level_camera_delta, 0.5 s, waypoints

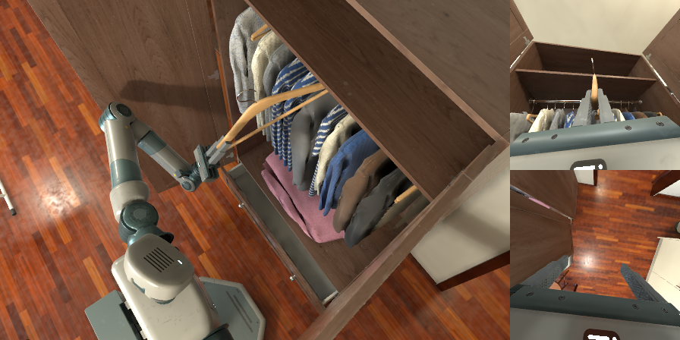R 419 1169 -129, 0 100 0, 56 0 -83, 128. L -138 1234 660, 56 -80 18, 30 -1 -95, 14. Camera 2599, -3 91 41, 100 3 0

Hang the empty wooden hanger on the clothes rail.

R500500499500500500500 L700467537495475514487
